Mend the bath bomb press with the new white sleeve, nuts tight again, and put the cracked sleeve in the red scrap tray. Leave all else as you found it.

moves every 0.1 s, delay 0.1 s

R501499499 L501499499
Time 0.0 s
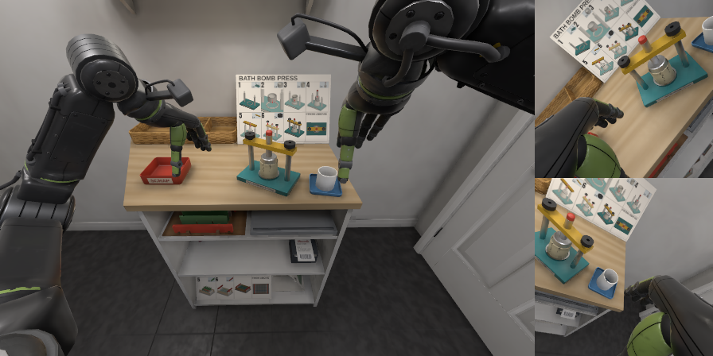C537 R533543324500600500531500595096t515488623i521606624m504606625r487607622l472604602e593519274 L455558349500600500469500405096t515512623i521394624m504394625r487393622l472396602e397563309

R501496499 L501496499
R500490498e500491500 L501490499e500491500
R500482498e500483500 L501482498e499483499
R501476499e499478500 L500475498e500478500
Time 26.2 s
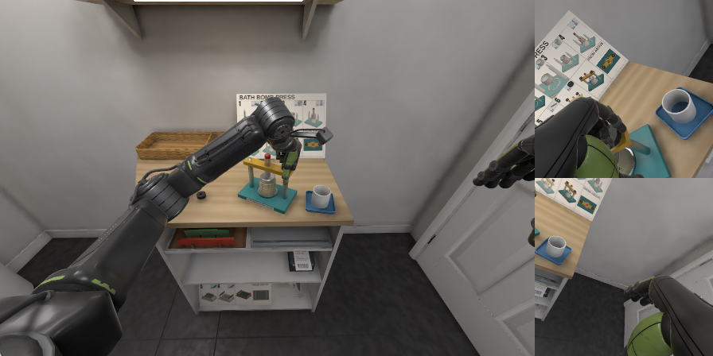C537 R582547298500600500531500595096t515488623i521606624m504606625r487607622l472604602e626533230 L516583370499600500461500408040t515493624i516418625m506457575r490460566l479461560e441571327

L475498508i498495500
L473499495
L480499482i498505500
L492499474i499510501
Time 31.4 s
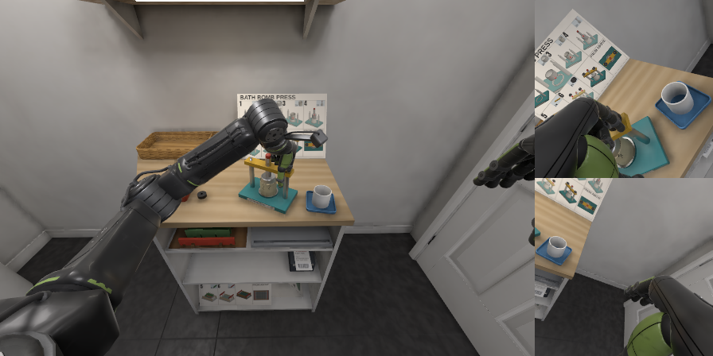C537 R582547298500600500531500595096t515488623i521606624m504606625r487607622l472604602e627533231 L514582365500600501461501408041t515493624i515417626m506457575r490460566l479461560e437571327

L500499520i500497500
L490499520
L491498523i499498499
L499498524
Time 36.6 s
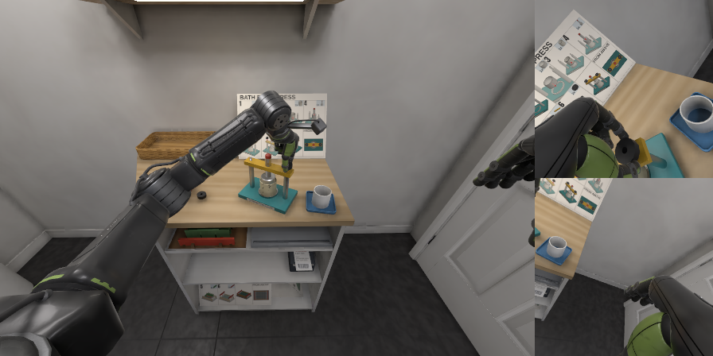C537 R582547298500600500531500595096t515488623i521606624m504606625r487607622l472604602e627533230 L515582379500600500461500408016t515477624i515434625m507457570r490460562l479461555e443568328

L500499499t500494499i500506498m500500497r500500497l500500498
Lm500500497r500499498l500499498
Lm500499498
Lr499498499l500499500
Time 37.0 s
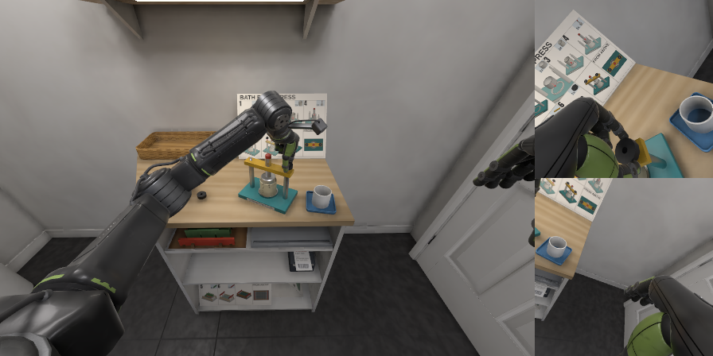C537 R582547298500600500531500595096t515488623i521606624m504606625r487607622l472604602e627533230 L516582379500600500461500408017t515477624i515433625m507457566r491460559l479460553e443568328

hold
L498498499
hold
hold
L499499500500489500500
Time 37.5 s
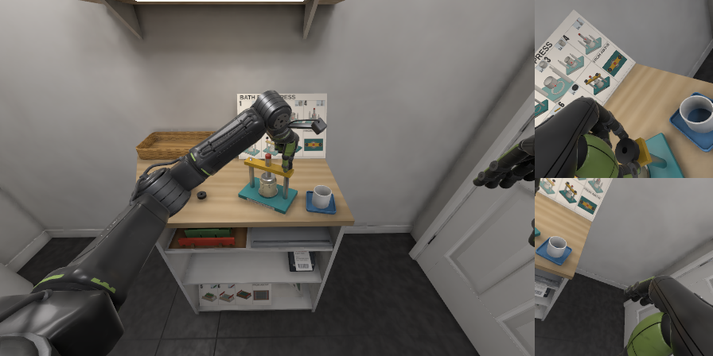C537 R582547298500600500531500595096t515488623i521606624m504606625r487607622l472604602e627533230 L515582379500600500461500408018t515477624i515433625m507456565r490458558l479460553e443568328

L499499500500469500500
L499499499500456500500
L500499499500452500500t501493499i501508499l500499500
L500494498500462500500t501491498i502509498m500500499r500499499l500499499
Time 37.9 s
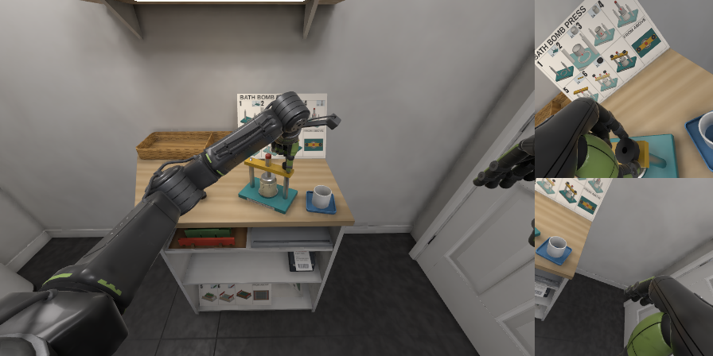C537 R582547298500600500531500595096t515488623i521606624m504606625r487607622l472604602e627533230 L515582379500600500507500400018t515477624i515433625m507456565r490458558l479460553e450566328

L500484498500481501500t501490498i502511497m500499498e519481500
L496472499t501490498i502513497r500499498l500499499e502473501
Re500500501 L488462501t501491498i501510497e495471502
L474467505500501500500t500494499i500506499e485480502
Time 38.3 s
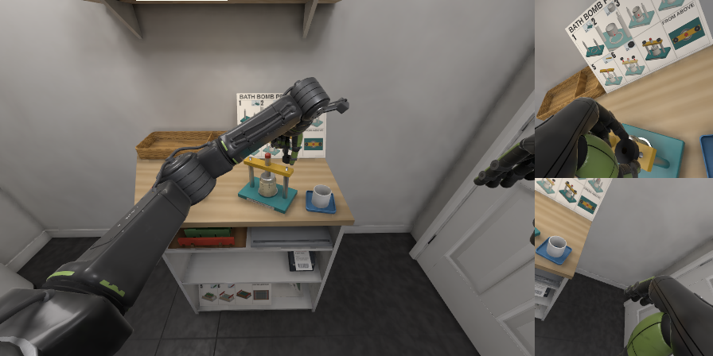C537 R582547298500600500531500595096t515488623i521606624m504606625r487607622l472604602e626533230 L514574379500600500532500405017t515476624i515434625m507455564r490457557l478458552e458559328

L458486509500502500500r500500501l501501500e467497502
L449503512500503500500m500501501
L446512512500503500500t500494499l501501501
L447513513500503499500
